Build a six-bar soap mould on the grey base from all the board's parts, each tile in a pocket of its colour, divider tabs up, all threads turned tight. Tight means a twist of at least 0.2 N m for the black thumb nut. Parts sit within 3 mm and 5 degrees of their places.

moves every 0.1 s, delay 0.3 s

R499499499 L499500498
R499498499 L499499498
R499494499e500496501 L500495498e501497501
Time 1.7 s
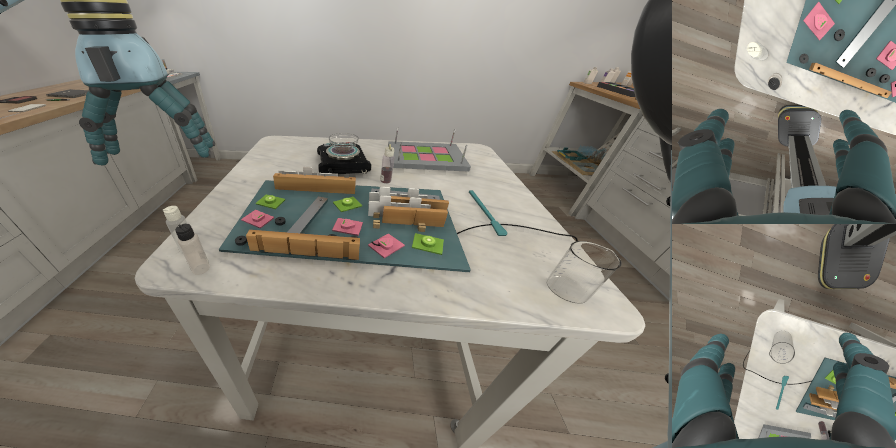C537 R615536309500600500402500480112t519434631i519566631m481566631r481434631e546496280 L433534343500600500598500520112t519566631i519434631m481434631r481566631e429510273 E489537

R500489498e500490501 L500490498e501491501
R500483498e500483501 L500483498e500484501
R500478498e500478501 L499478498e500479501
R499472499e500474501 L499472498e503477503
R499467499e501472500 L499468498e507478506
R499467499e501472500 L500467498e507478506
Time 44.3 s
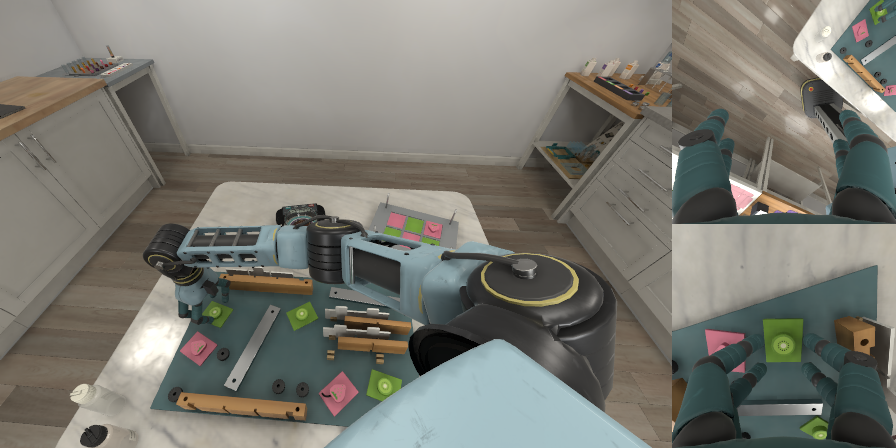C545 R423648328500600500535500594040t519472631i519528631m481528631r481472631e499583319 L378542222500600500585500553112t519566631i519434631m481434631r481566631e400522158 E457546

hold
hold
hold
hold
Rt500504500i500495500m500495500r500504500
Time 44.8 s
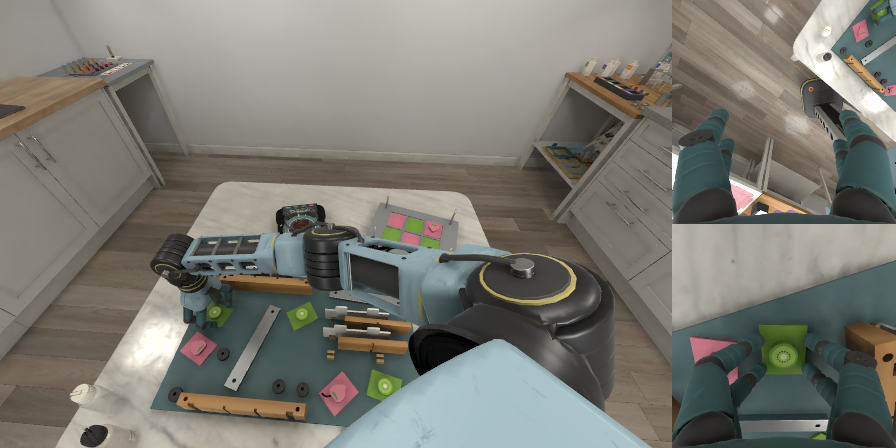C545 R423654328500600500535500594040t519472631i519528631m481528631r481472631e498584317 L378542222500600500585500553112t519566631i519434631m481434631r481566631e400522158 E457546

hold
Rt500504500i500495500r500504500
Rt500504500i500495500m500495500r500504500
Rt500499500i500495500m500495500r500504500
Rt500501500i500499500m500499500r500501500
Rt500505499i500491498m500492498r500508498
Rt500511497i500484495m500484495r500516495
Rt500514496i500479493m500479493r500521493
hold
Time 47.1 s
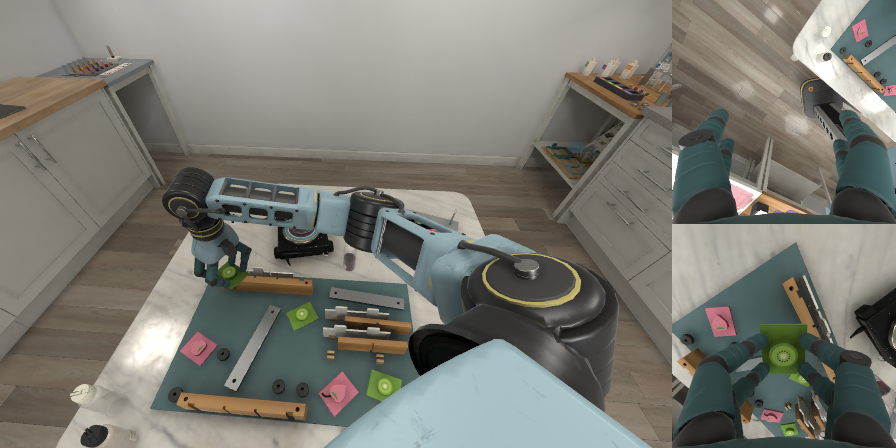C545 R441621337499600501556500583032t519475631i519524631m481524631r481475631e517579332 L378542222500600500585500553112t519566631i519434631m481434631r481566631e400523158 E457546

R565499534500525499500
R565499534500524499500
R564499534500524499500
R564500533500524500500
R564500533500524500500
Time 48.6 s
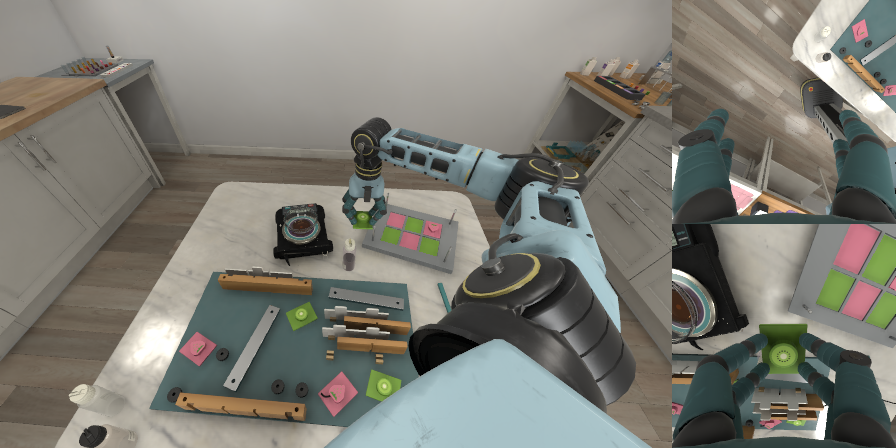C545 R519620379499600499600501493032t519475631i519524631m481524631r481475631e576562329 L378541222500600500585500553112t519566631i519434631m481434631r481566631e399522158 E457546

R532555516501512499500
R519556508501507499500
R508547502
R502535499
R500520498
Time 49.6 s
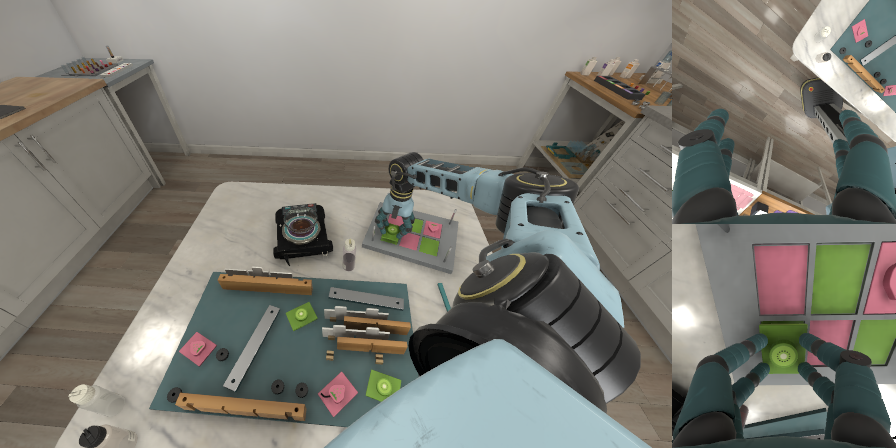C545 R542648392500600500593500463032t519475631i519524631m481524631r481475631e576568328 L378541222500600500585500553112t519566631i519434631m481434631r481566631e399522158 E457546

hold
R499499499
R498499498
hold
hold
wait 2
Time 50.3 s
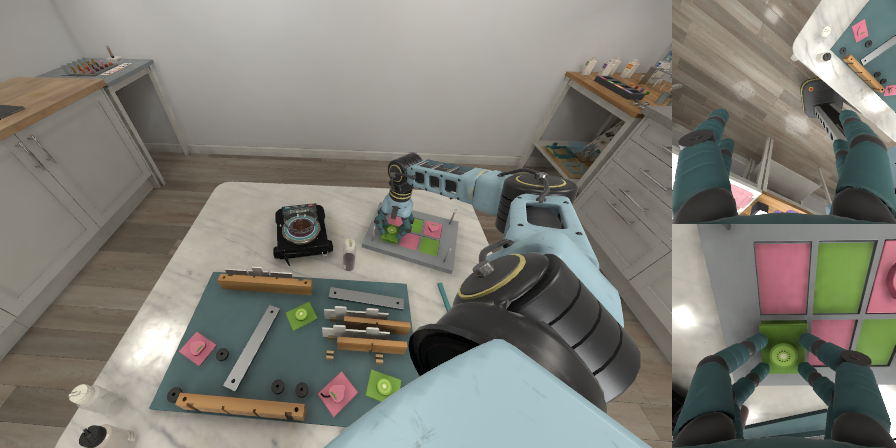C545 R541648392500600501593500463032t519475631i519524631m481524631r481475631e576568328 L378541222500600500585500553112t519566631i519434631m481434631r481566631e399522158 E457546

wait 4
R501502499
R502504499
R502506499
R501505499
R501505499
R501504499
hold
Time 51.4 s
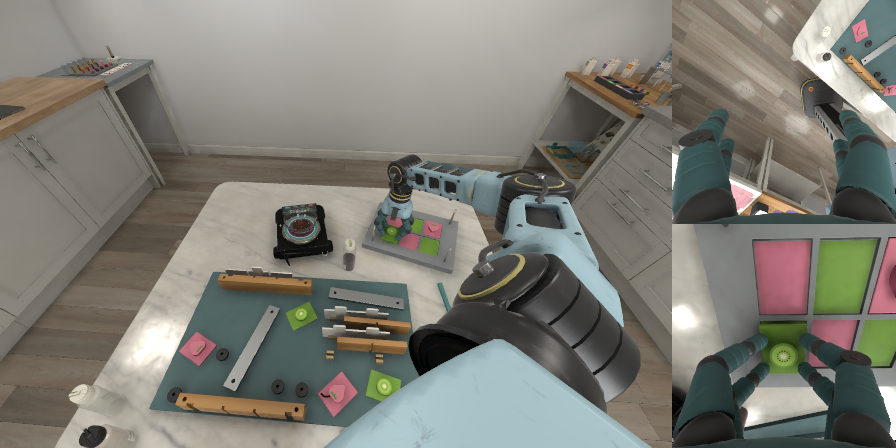C545 R542649392500600500593500463032t519475631i519524631m481524631r481475631e575568328 L378541222500600500585500553112t519566631i519434631m481434631r481566631e399522158 E457546

hold
hold
hold
Rt500512497i500481494m500481494r500519494
Rt500506498i500490497m500490497r500510497
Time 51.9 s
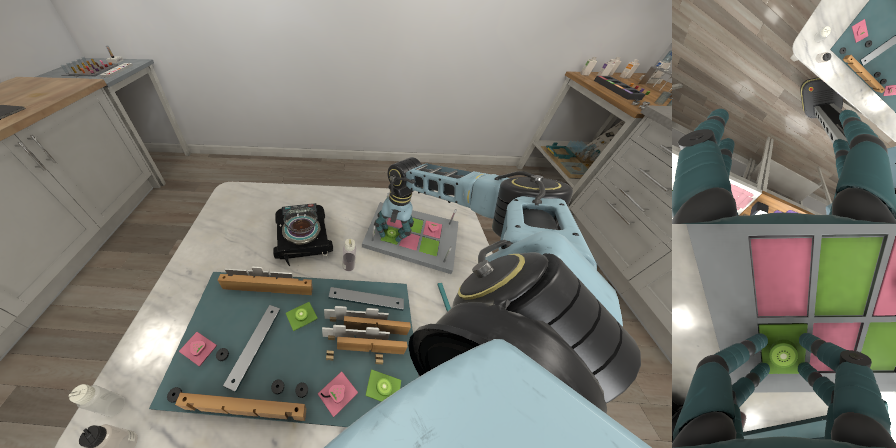C545 R542651392500600500593500463032t519475631i519524631m481524631r481475631e575569328 L378541222500600500585500553112t519566631i519434631m481434631r481566631e399522158 E457546

Rt500499499i500500499m500500499r500501499
Rt500497500i500504500m500504500r500497500
Ri500505500m500505500
Ri500504500m500504500r500497500
Ri500502500m500502500
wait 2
R500488499
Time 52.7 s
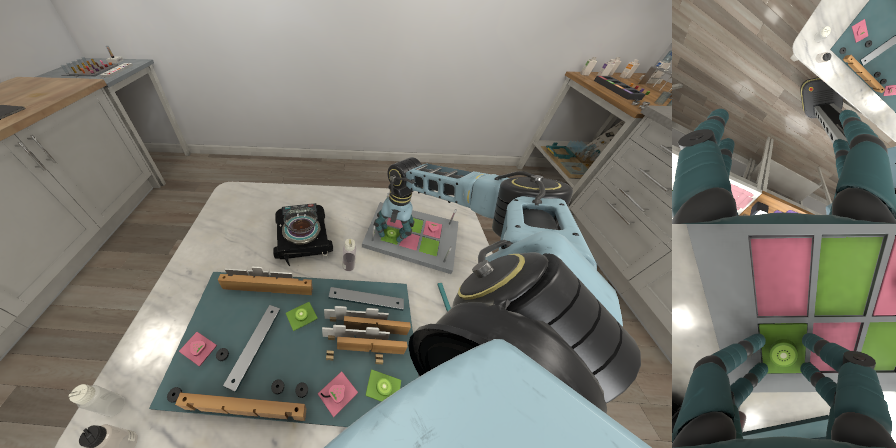C545 R542651392500600501593500463039t519473631i519528631m481528631r481473631e575569328 L378541222500600500585500553112t519566631i519434631m481434631r481566631e399522158 E457546

R500475499500499500500
R497454497
R492439493499497500500
R479435484499493500500
R465440474499488500500
R450455464500483501500
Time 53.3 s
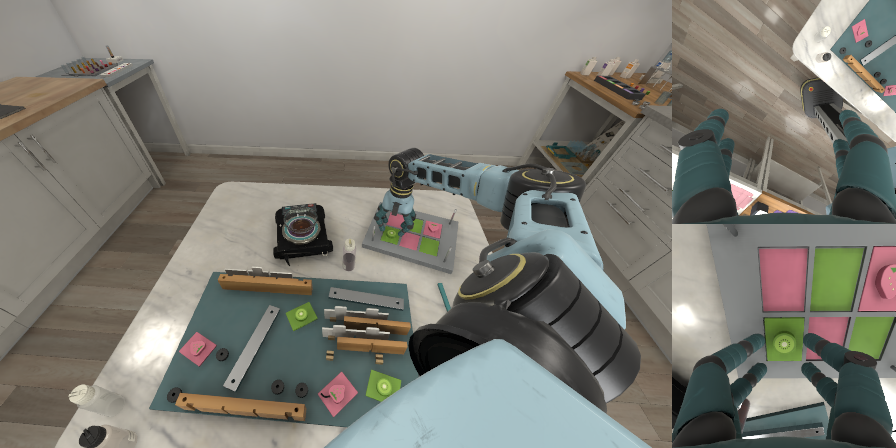C545 R541642392500600501593500464039t519473631i519528631m481528631r481472631e577565327 L378541222500600500585500553112t519566631i519434631m481434631r481566631e399522158 E457546

R440470457499480500500
R434484453499479500500
R431492451499478500500
R430497450499477501500
R431498450499477501500
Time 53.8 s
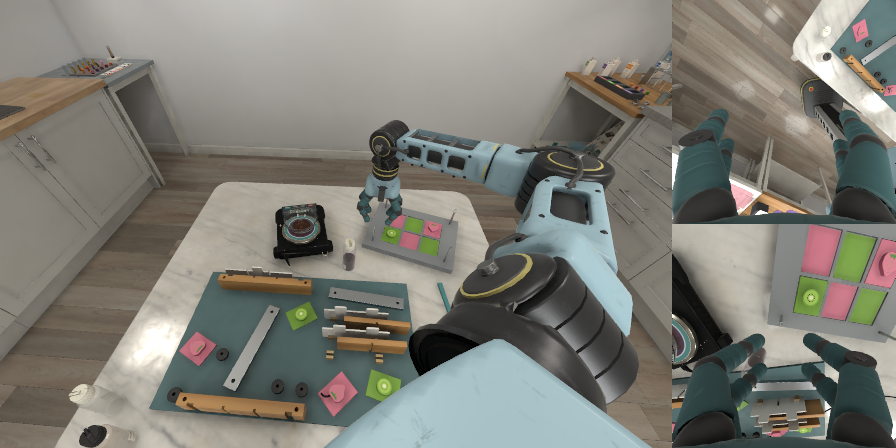C545 R524622380500600501599500483039t519473631i519528631m481528631r481472631e580558327 L378541222500600500585500553112t519566631i519434631m481434631r481566631e399522158 E457546

R431499451500477501500
R431499451500477501500
R431499451500477501500
R431499451500478500500
R431499451500478500500
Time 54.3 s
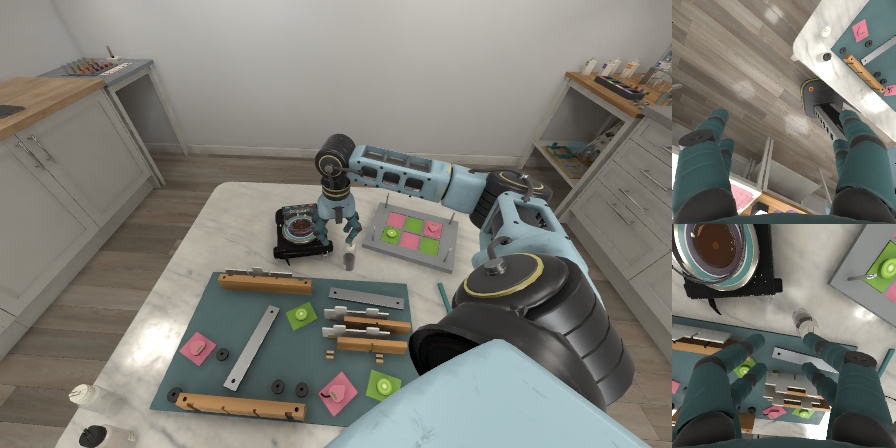C545 R495621360500600500599500515039t519473631i519528631m481528631r481472631e568570331 L378541222500600500585500553112t519566631i519434631m481434631r481566631e399522158 E457546

R431499451500477501500e435513503
R432499451500477501500e434504501
R432499451500477501500
R432499451500478501500
R432500451500478501500
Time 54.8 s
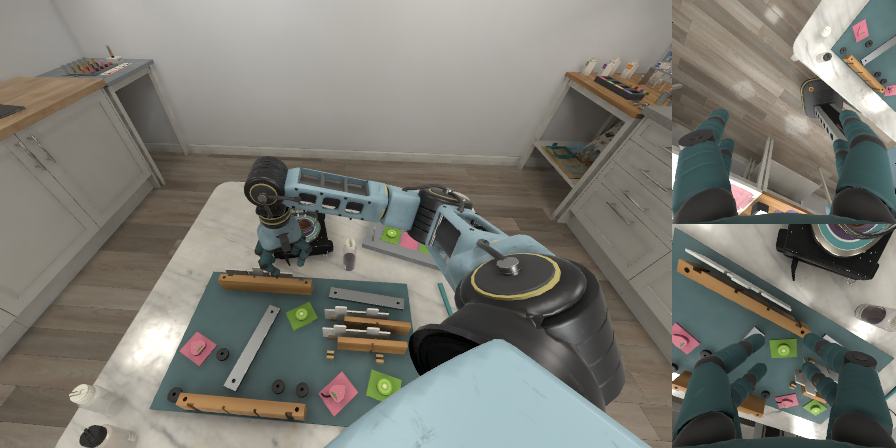C545 R466621340500600500589499546039t519473631i519528631m481528631r481472631e544580335 L378542222500600500585500553112t519566631i519434631m481434631r481566631e400522158 E457546

R433503452500478501500
R434509453500478501500
R439523456500479501500
R446537461500482501500
R460548471500486502500
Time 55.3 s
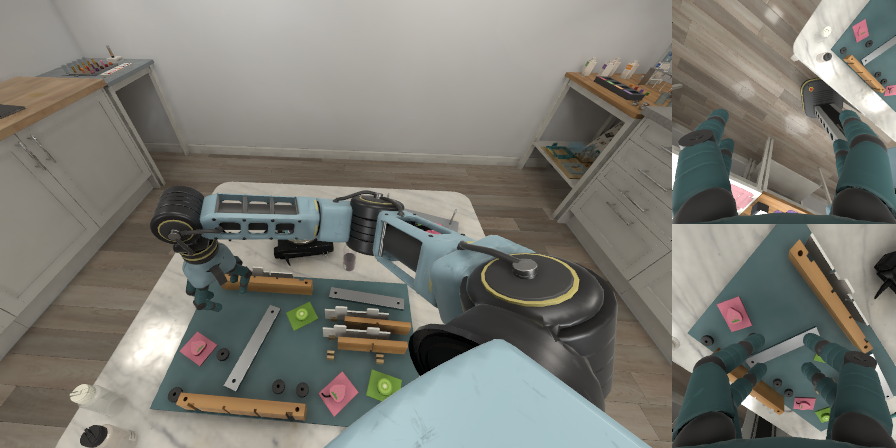C545 R438622320501600500570499572039t519473631i519528631m481528631r481472631e515580331 L378542222500600500585500553112t519566631i519434631m481434631r481566631e400522158 E457546

R475552482500491502500
R488547491
R497536497
R501522500
hold
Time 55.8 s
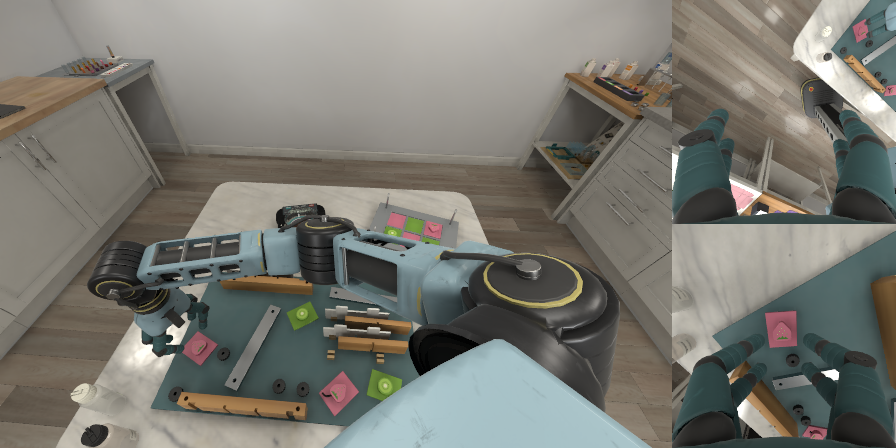C545 R419638307501600501552499585039t519473631i519528631m481528631r481472631e496580318 L378542222500600500585500553112t519566631i519434631m481434631r481566631e400522158 E457546

hold
hold
hold
hold
hold
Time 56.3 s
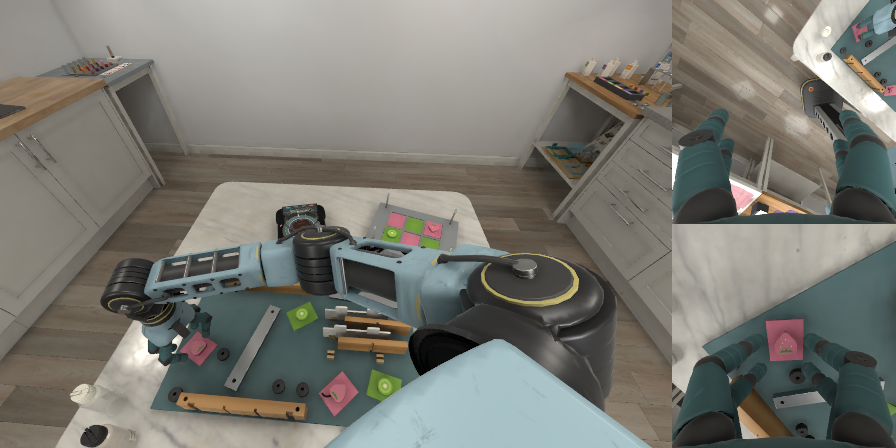C545 R418645307500600501552500586039t519473631i519528631m481528631r481472631e494583314 L378542222500600500585500553112t519566631i519434631m481434631r481566631e400522158 E457546

R502500501
R503500501
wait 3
R504504500500497500500
R506510499499495500500e502507497
R505517499
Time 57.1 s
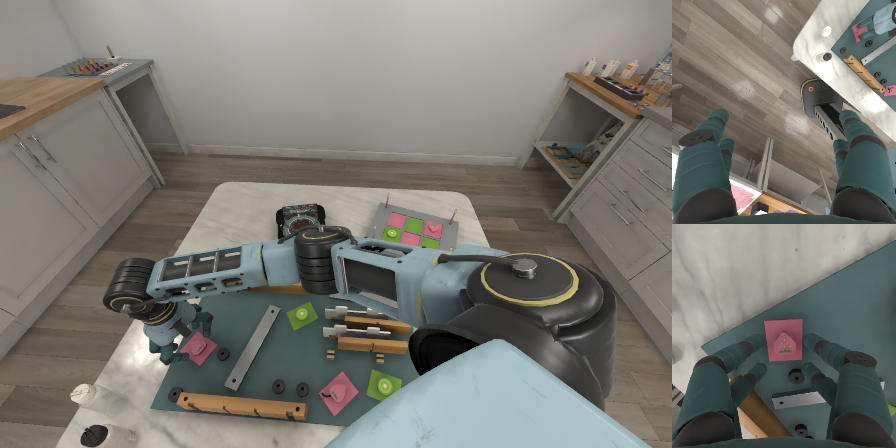C545 R419645307500600500552500586039t519473631i519528631m481528631r481472631e495583315 L378542222500600500585500553112t519566631i519434631m481434631r481566631e400522158 E457546

R504520500
R502519500
R502515500
R501509500
hold
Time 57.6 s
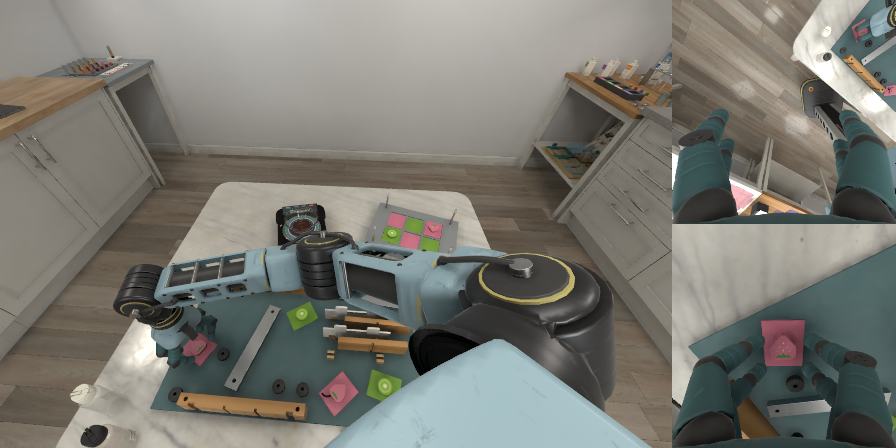C545 R420651307500600499548500588039t519473631i519528631m481528631r481472631e496586314 L378542222500600500585500553112t519566631i519434631m481434631r481566631e400522158 E457546

hold
R502501500
hold
hold
Rt500504500i500495500m500495500r500504500
hold
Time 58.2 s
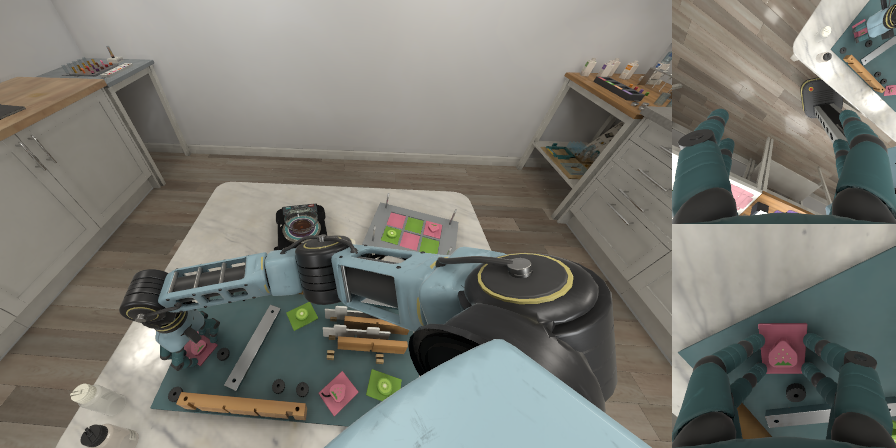C545 R420654307500600499548501588039t519473631i519528631m481528631r481472631e495587313 L378542222500600500585500553112t519566631i519434631m481434631r481566631e400522158 E457546

Rt500505500i500495500m500495500r500504500
Rt500502500i500495500m500495500r500504500
Rt500499500i500495500m500495500r500499500
Rt500499500i500495500m500495500r500499500
R502501500500500500500t500504499i500495499m500495499r500505499
Rt500510498i500489497m500489497r500514497
Rt500515496i500482493m500482493r500521494
Rt500515495i500480492m500480492r500522493
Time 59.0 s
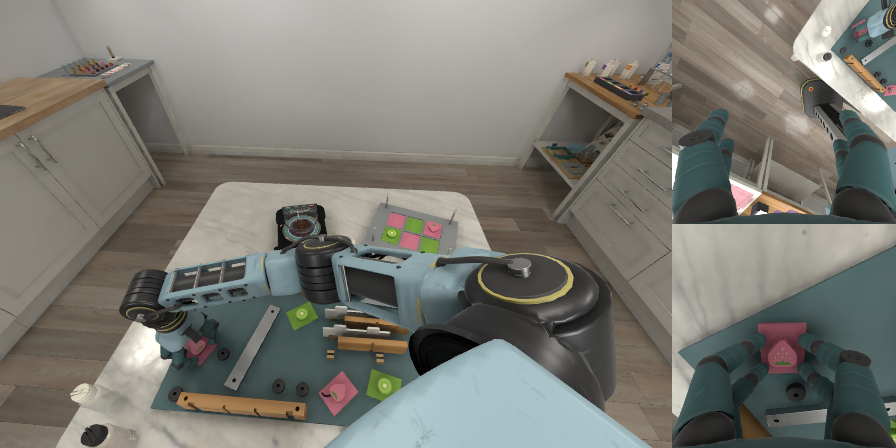C545 R420654307500600500548500588033t519474631i519522631m481522631r481474631e495587313 L378542223500600500585500553112t519566631i519434631m481434631r481566631e400522158 E457546

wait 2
R502490500t500515496
R502476500
R504454502500501500500
R509438504500502500500
R520430509500505500500
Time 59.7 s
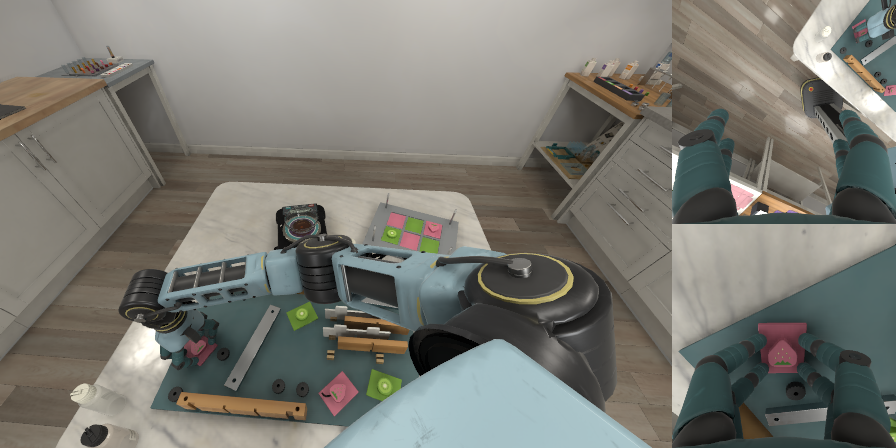C545 R420653307500600500548500588032t519475631i519523631m481523631r481474631e496587313 L378542222500600500585500553112t519566631i519434631m481434631r481566631e400522158 E457546

R532430516500509500500e524485529
R547441525500513500500e537488533
R560455532500517499500e550487536
R570472537500519499500e561490534
R574485539499521498500
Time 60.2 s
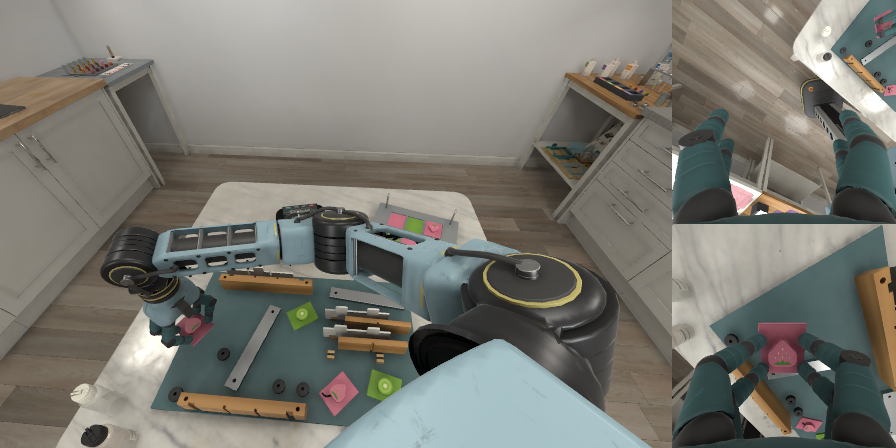C545 R426628310499600500554500584032t519475631i519523631m481523631r481474631e501581322 L378542222500600500585500553112t519566631i519434631m481434631r481566631e400523158 E457546

R576494539499522498500
R577498539499522498500
R577500540500522499500
R578500540500522499500
R578500540500522499500
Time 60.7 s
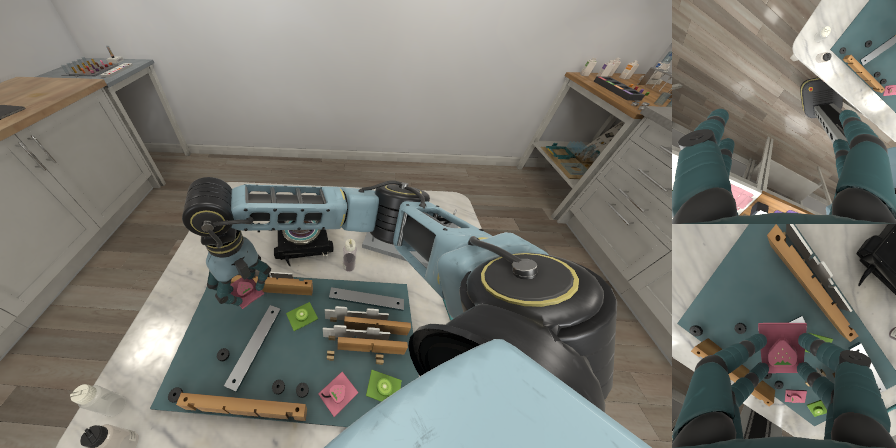C545 R454619325499600500575501566032t519475631i519523631m481523631r481474631e526578335 L378542222500600500585500553112t519566631i519434631m481434631r481566631e400523158 E457546

R576499539500521499500
R570498536500520499500
R562496532500518499500
R548495524500514499500
R533494517500509499500
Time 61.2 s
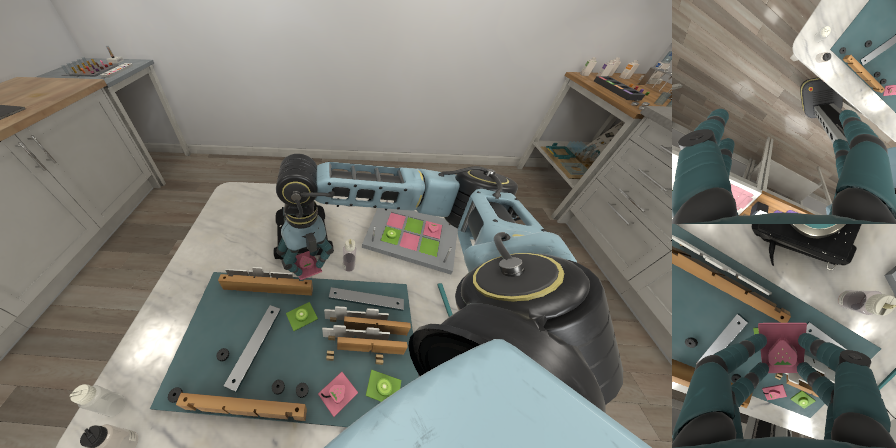C545 R485619342499600500591501540032t519475631i519523631m481523631r481474631e558571335 L378542222500600500585500553112t519566631i519434631m481434631r481566631e399523158 E457546

R519495509500505499500
hold
hold
hold
hold
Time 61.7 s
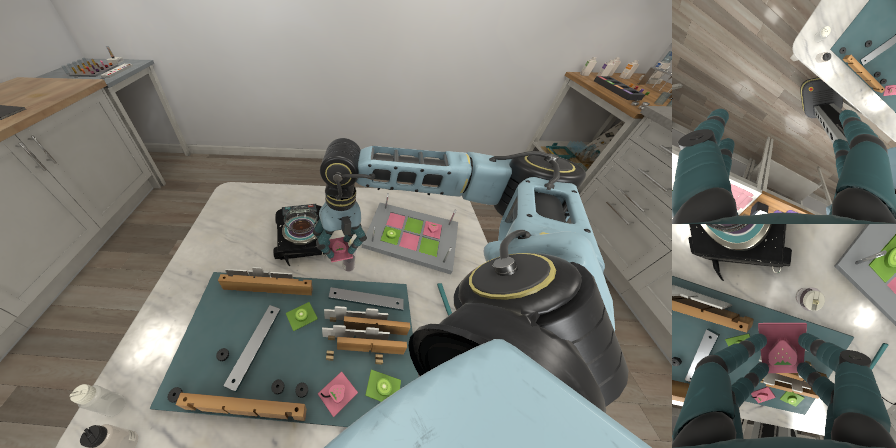C545 R500617350499600500597501525032t519475631i519523631m481523631r481474631e574561330 L378542222500600500585500553112t519566631i519434631m481434631r481566631e399523158 E457546

hold
hold
R500499498
hold
hold
R500500499
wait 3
B498502500
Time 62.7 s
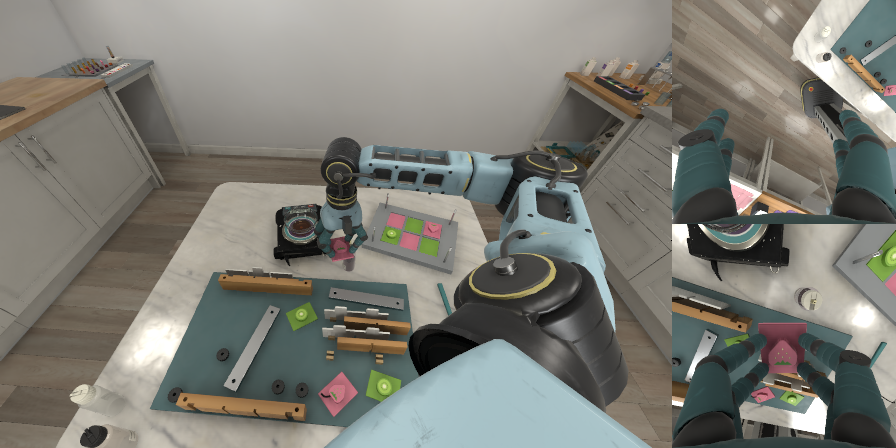C545 R501617350500600500597500525032t519475631i519523631m481523631r481474631e575561330 L378542222500600500585500553112t519566631i519434631m481434631r481566631e399523158 E457546

B491509500
B482519500
B474529500
B467537500
B461542500
B459544500
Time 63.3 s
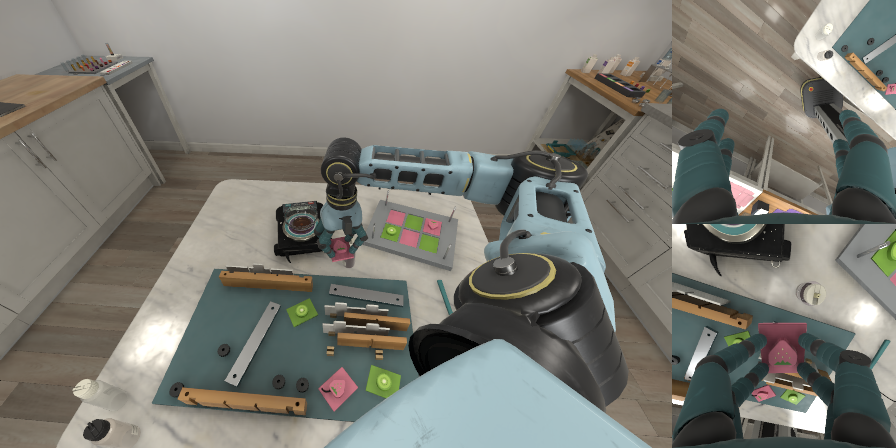C546 R501618349500600499597500525032t519475631i519523631m481523631r481474631e575560327 L378542222500600499585501553112t519566631i519434631m481434631r481566631e399523155 E457546

B459544500
B461542500
B465538500
B472531500
B480522500
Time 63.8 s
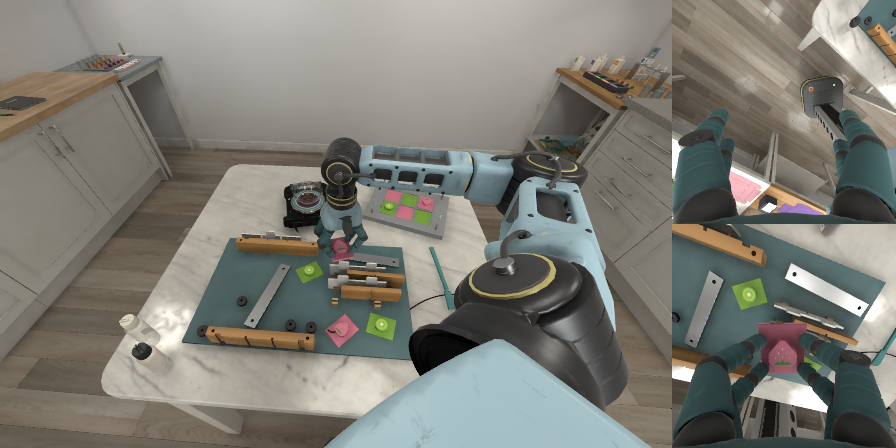C545 R501617351500600500597500525032t519475631i519523631m481523631r481474631e575561331 L378542222500600500585500553112t519566631i519434631m481434631r481566631e399523159 E457546

B489512500
B496502498
B497493494
B493485487
B488478480
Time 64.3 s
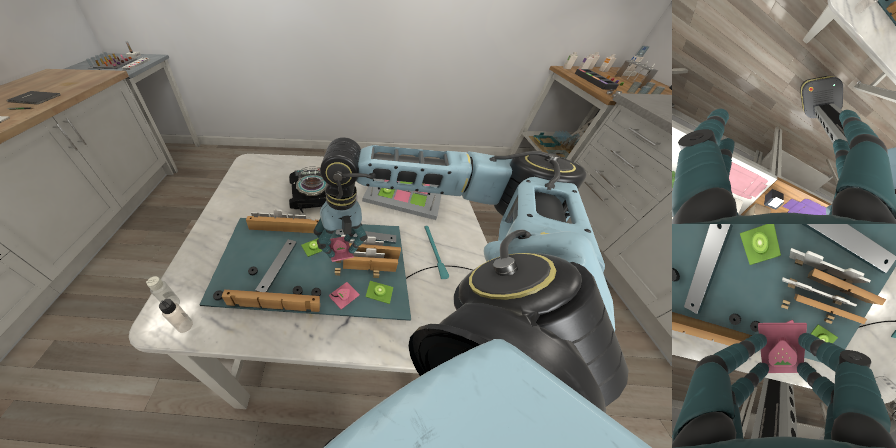C545 R501616351500600501597500525032t519475631i519523631m481523631r481474631e575561333 L378542223500600501585500553112t519566631i519434631m481434631r481566631e400523161 E457546

B484471473
B480465467
B476459461
B473453456
B470448452
